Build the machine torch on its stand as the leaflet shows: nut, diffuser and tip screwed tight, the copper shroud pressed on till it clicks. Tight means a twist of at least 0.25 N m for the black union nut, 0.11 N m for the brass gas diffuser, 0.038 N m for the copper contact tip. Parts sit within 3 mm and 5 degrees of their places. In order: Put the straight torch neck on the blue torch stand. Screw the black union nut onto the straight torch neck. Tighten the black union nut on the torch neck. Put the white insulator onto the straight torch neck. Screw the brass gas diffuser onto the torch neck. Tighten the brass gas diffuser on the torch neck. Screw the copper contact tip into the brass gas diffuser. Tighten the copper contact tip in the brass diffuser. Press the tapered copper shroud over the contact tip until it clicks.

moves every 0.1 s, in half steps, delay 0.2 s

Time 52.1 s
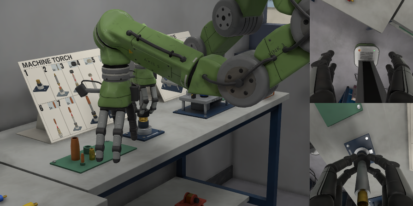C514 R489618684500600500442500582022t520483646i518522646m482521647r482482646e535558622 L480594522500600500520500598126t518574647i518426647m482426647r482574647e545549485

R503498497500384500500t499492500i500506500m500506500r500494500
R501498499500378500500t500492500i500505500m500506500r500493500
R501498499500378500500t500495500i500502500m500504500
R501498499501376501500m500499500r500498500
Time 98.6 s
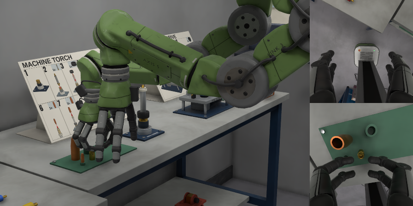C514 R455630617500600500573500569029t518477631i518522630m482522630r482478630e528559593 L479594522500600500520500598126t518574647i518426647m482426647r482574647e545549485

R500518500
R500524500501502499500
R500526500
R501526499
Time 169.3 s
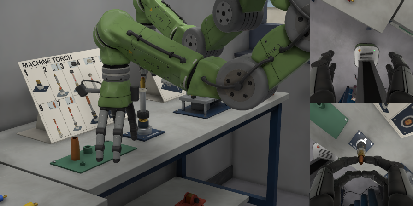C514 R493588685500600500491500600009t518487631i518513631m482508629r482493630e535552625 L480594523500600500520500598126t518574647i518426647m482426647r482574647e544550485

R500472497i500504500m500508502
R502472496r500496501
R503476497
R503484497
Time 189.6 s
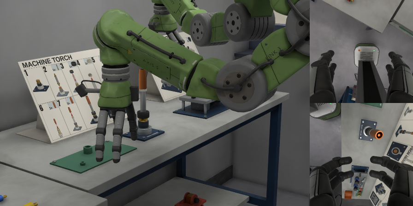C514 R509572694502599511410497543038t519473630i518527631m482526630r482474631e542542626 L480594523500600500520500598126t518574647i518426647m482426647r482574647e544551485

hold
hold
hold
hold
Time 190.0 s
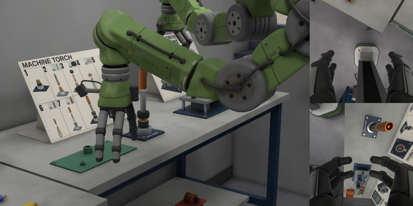C514 R513572695503599511410498543037t519473630i518527631m482526630r482474631e544542626 L479594523500600500520500598126t518574647i518426647m482426647r482574647e544551485

hold
R503496497
R503496497
hold
hold
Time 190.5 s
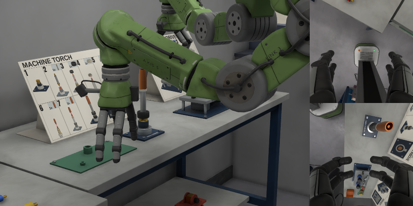C514 R514572695503599511410498543037t519473630i518527631m482526630r482474631e544541626 L479594523500600500520500598126t518574647i518426647m482426647r482574647e544551485

hold
hold
hold
hold
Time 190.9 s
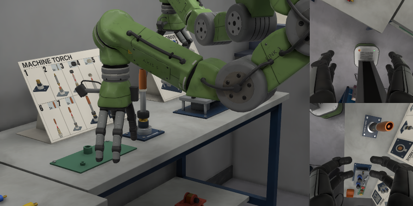C514 R514572695503599511410498543037t519473630i518527631m482526630r482474631e544541626 L479594523500600500520500598126t518574647i518426647m482426647r482574647e544551485

hold
hold
hold
hold
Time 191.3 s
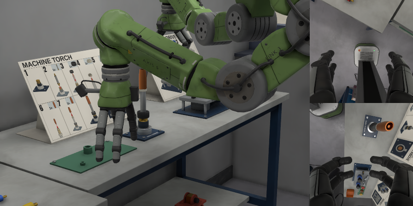C514 R514572695503599511410498543037t519473630i518527631m482526630r482474631e544541626 L479594523500600500520500598126t518574647i518426647m482426647r482574647e544551485

done
